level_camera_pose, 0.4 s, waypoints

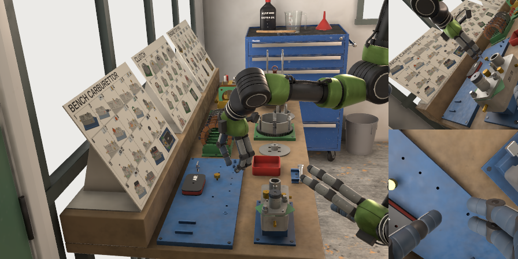R 78 509 1016, 0 100 0, 62 0 -78, 26, tips 0 -21 144, 12 22 146, -12 23 146. L 236 445 735, -56 -6 82, 50 76 40, 126, tips 0 75 145, 12 -74 147, -12 -74 147. Base. Camera 608, -2 37 93, 100 6 0
R519627504500600500562500422026t500500500i500500500m500500500 L559611434444494582550576540126t500500500i500500500m500500500 B500500500

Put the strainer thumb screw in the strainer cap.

R515631514500600500560500420023t500503499i500498499m500497499 L559611434444494582551576540126
